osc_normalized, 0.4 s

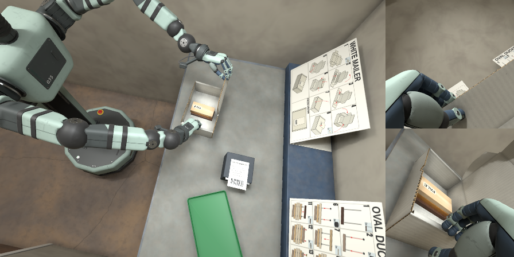R 678 -12 893, 9 17 -98, 43 88 19, 29, tips 13 19 105, 18 60 105, 3 60 106, -11 60 102. L 765 154 1085, 67 -39 -63, -68 1 -74, 0, tips 13 -33 104, 16 -46 105, 3 -43 104, -11 -40 102. Base. Camera 736 -357 1744, -5 38 -92, 96 26 5

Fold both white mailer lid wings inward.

[-0.002, 0.001, 0.001, 0.000, 0.000, 0.000, 0.27, 0.000, 0.000, 0.000, 0.000, 0.000, 0.000, 0.000, 0.000, 0.000, 0.000, 0.000, 0.000, -0.108, 0.005, -0.106, -0.009, -0.257, 0.001, 1.00, 0.000, 0.000, 0.000, 0.000, 0.000, 0.000, 0.000, 0.000, 0.000, 0.000, 0.000, 0.000, 0.000, 0.000, 0.000]
